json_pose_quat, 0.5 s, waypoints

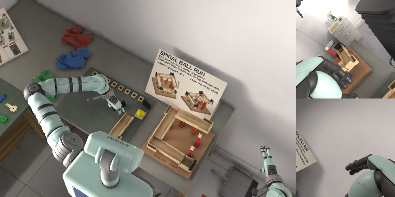R 457 -462 1134, 50 29 -82, 71 41 58, 81, tips 13 -10 103, 18 89 104, 3 90 105. L 387 240 966, 0 0 -100, 1 100 0, 19, tips 13 -24 104, 18 -55 105, 4 -55 105. Base. Camera -203 -299 2501, 42 25 -87, 53 -85 1
{"right": {"position": [0.457, -0.462, 1.134], "rotation": [0.152, 0.476, 0.826, 0.263], "gripper": 0.081, "thumb": [0.013, -0.010, 0.103], "index": [0.018, 0.089, 0.104], "middle": [0.003, 0.090, 0.105]}, "left": {"position": [0.387, 0.240, 0.966], "rotation": [0.001, 0.005, 1.000, -0.001], "gripper": 0.019, "thumb": [0.013, -0.024, 0.104], "index": [0.018, -0.055, 0.105], "middle": [0.004, -0.055, 0.105]}, "base": [0.000, 0.000, 0.000]}

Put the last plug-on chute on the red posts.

{"right": {"position": [0.457, -0.462, 1.133], "middle": [0.003, 0.089, 0.105]}, "left": {"position": [0.387, 0.240, 0.933], "rotation": [0.000, 0.005, 1.000, -0.001], "gripper": 0.044, "thumb": [0.013, -0.008, 0.104], "index": [0.018, -0.071, 0.105], "middle": [0.004, -0.071, 0.105]}}
